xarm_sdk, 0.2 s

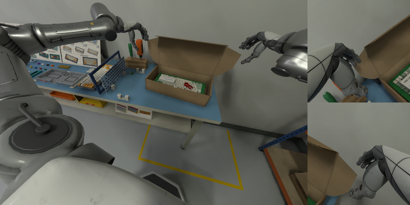R 794 -128 266, 42 32 -85, 85 19 49, 70, tips 12 8 134, 25 94 135, 7 94 135, -11 95 131. L 698 405 265, 38 -20 -90, -88 21 -42, 69, tips 12 -8 134, 25 -94 136, 6 -93 135, -12 -95 131. Base. Camera 126 37 481, 60 30 -74, 45 -89 0
right.set_servo_cartesian([793.8, -128.1, 266.3, 149.8, -11.2, 109.2])
right.set_gripper_position(571)
right.move_thumb(11.6, 8.0, 133.7)
right.move_index(25.0, 93.8, 135.3)
right.move_middle(6.6, 94.0, 135.5)
right.move_ring(-11.3, 94.6, 131.2)
left.set_servo_cartesian([698.2, 404.8, 264.9, -154.8, -5.7, -106.0])
left.set_gripper_position(565)
left.move_thumb(11.7, -8.3, 133.9)
left.move_index(25.0, -93.5, 135.6)
left.move_middle(6.3, -93.3, 135.3)
left.move_ring(-11.9, -94.7, 131.4)
base.move(0.0, 0.0, 0.0)

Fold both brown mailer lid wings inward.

right.set_servo_cartesian([804.4, -136.5, 261.1, 150.9, -11.0, 111.6])
right.set_gripper_position(573)
right.move_thumb(11.5, 8.2, 133.7)
right.move_index(25.1, 94.1, 135.3)
right.move_middle(6.6, 94.0, 135.4)
right.move_ring(-11.3, 94.0, 131.3)
left.set_servo_cartesian([743.2, 430.3, 269.7, -153.4, -7.6, -107.6])
left.set_gripper_position(564)
left.move_thumb(11.7, -7.7, 133.9)
left.move_index(25.0, -93.5, 135.5)
left.move_middle(6.7, -93.2, 135.0)
left.move_ring(-11.4, -94.4, 131.7)
base.move(0.0, -0.1, 0.0)
